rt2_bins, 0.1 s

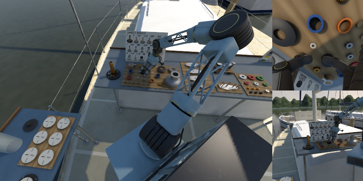R 603 -410 52, 17 6 -98, -19 98 3, 26, tips 0 -26 158, 30 125 157, 0 23 160, -30 123 159. Base. Camera 2 160 771, 50 -34 -79, -56 -83 0

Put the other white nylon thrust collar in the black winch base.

0 125 124 123 129 128 132 210 128 128 128 128 128 128 128 128 128 128 128 128 128 128 128
